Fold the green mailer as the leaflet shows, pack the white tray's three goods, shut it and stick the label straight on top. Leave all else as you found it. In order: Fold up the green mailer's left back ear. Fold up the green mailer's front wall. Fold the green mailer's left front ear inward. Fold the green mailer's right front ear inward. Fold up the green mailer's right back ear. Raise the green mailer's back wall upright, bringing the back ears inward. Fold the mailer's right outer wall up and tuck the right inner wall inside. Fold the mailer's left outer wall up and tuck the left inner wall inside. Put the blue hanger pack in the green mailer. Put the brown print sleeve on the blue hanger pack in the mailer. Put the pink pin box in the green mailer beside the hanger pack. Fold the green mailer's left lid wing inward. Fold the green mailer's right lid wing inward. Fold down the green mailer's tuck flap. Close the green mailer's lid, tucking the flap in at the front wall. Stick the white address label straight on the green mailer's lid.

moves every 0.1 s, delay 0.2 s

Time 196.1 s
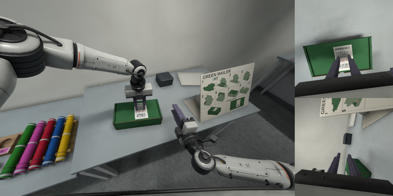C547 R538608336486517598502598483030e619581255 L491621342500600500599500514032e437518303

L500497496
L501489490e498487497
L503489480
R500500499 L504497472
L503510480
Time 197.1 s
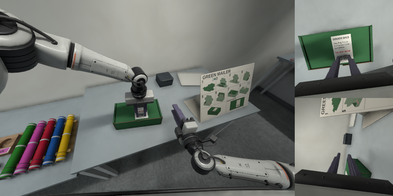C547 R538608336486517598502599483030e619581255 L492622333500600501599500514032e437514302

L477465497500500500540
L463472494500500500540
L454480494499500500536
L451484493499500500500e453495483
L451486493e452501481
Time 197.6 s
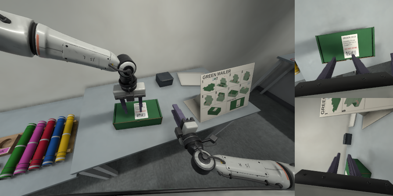C547 R538608336486517598502599483030e619581254 L480608331500600501599500514072e426505297

L452486493e452506478
L452486493e456506476
L453486494
L461488495e470505478
L472492496e477510484
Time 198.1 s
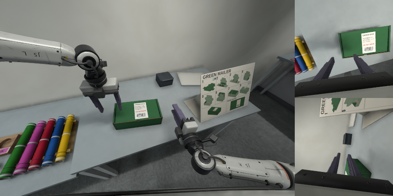C547 R538608336486517598502599483030e620581254 L454600327501600500599499514080e400505286

L484496498e487507491
L493498499
hold
hold
hold
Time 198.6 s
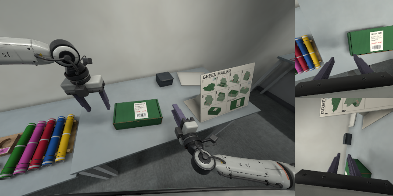C547 R538608336486517598502599483030e619581254 L443596325501600500599500514080e389508277

hold
hold
hold
hold
hold
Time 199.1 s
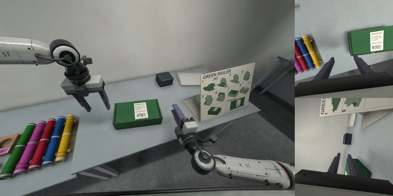C547 R538608336486517598502599483030e619581254 L443597325500600500599500514080e389508278

hold
hold
hold
hold
hold
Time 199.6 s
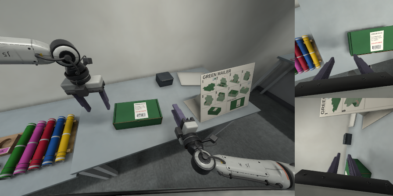C547 R538608336486517598502599483030e619581254 L443597325500600500599500514080e389508278

done
